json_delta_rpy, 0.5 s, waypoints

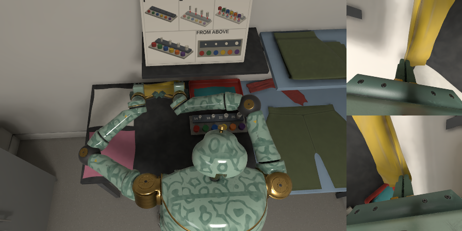R 662 89 185, 87 -1 -49, 49 0 87, 2. L 662 280 183, 86 -1 -50, -50 0 -86, 2. Base. Camera -40 157 1197, 46 -3 -89, -6 -100 0

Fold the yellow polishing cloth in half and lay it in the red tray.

{"right": {"position": {"x": 3.9, "y": -31.0, "z": 0.4}, "grip": 0.00}, "left": {"position": {"x": 4.8, "y": -31.0, "z": 0.2}, "rotation": {"roll": 0.2, "pitch": -0.3, "yaw": 0.0}, "grip": 0.01}, "base": {"forward": 0.0, "left": -0.1, "turn_left": 0.0}}
